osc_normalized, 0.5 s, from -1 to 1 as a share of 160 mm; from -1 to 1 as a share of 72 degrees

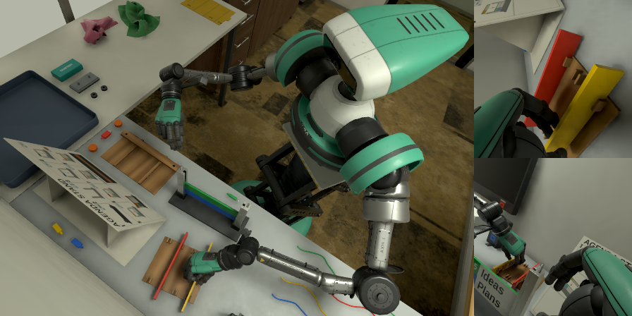R 467 -142 216, 0 54 -84, 46 75 48, 36, tips 15 22 125, 23 72 126, 6 72 125, -10 40 66, -21 39 59. L 532 234 31, 38 39 -84, -71 70 0, 19, tips 15 -30 124, 24 -64 126, 6 -64 125, -10 -40 66, -21 -39 59. Base. Camera 613 360 990, -33 -43 -84, -91 39 16

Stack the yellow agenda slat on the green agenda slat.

[0.000, 0.000, 0.000, 0.000, 0.000, 0.000, 0.25, 0.000, 0.000, 0.000, 0.000, 0.000, 0.000, 0.000, 0.000, 0.000, 0.000, 0.000, 0.000, 0.000, 0.000, 0.000, 0.000, 0.000, 0.000, 0.000, 0.000, 0.000, 0.81, 0.000, -0.023, 0.000, 0.000, 0.042, -0.006, 0.000, 0.032, 0.000, 0.000, 0.000, 0.000, 0.000, 0.000, 0.000, 0.000, 0.000, 0.000]
